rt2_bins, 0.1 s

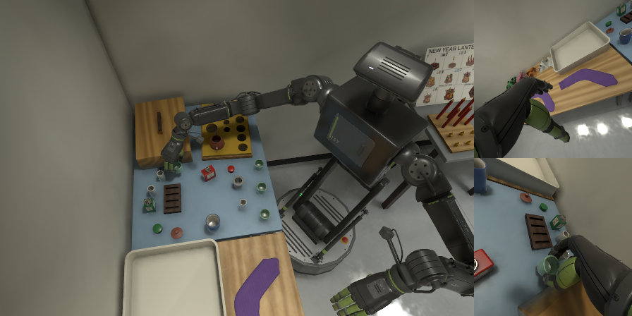R 557 -475 75, 1 -1 -100, 95 31 0, 37, tips 15 20 124, 23 72 125, 6 71 125, -10 40 59, -21 40 53. L 436 337 344, -1 1 -100, -96 29 1, 96, tips 15 12 123, 21 -106 124, 4 -106 125, -13 -107 122, -28 -104 102. Base. Camera 773 257 1236, -33 -43 -84, -80 60 0

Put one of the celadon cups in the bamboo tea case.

0 119 128 147 128 128 128 196 128 128 128 128 128 128 128 128 128 128 128 128 128 128 128 128 128 128 128 128 128 0 128 128 128 128 128 128 128 128 128 128 128 128 128 128 128 128 128 128
